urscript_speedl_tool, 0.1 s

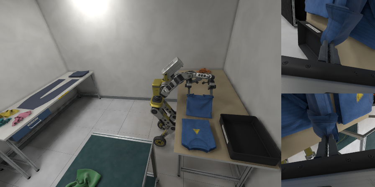R 441 880 1259, -13 85 -51, -22 -53 -82, 5. L 663 882 1196, -19 67 -72, 17 74 65, 4. Base. Camera 1913, -7 54 84, 99 13 0

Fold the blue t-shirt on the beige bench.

speedl(in_tool([0.001, -0.053, 0.009, -0.04, 0.00, 0.00]), a=5) # right
rq_move(255) # right
speedl(in_tool([-0.001, 0.053, -0.006, 0.04, 0.00, 0.00]), a=5) # left
rq_move(255) # left
set_base([0.000, 0.000, 0.00])
